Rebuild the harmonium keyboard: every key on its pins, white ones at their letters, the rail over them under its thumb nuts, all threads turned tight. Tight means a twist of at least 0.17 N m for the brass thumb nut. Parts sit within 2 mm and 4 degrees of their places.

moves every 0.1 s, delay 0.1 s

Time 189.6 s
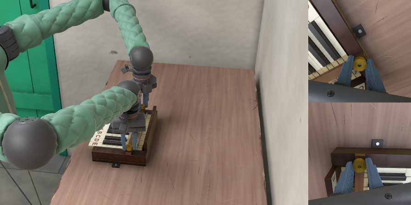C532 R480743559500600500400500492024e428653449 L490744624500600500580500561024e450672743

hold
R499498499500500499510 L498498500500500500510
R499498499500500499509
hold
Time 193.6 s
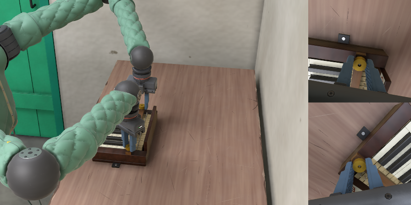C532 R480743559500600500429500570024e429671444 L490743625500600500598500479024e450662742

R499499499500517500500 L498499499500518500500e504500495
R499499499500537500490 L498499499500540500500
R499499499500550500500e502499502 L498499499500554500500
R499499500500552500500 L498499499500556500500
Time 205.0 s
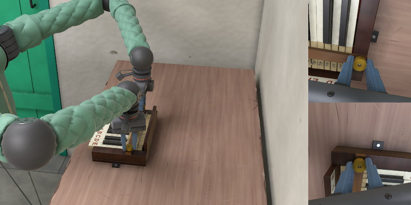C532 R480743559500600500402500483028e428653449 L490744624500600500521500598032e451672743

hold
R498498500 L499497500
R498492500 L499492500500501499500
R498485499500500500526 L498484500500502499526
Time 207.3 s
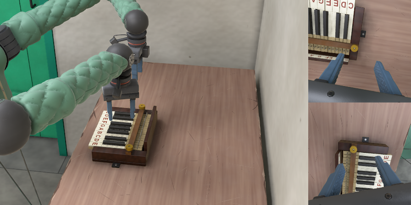C532 R474710556500600500402500483060e417639444 L486710629500600500523500597060e443659747

hold
hold
hold
R499498499
done
